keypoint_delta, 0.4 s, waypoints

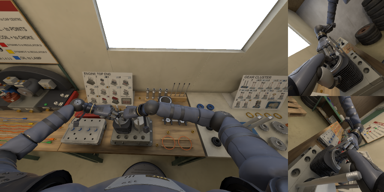R -95 566 289, -14 97 21, -99 -15 1, 25, tips 15 27 124, 24 67 125, 7 67 125, -10 40 66, -21 39 60. L -191 571 293, 42 91 4, -91 41 7, 24, tips 14 -27 124, 22 -66 125, 4 -66 125, -9 -40 62, -21 -39 56. Base. Head 2 49. Camera 742, 0 76 65, 100 0 0

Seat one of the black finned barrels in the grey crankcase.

R500497500504500500495499500t500499500i500500500m501500500r500500499l500500500 L501496500502498500494502501t500500500i500501500m501499500r500500503l500500502 B500500500
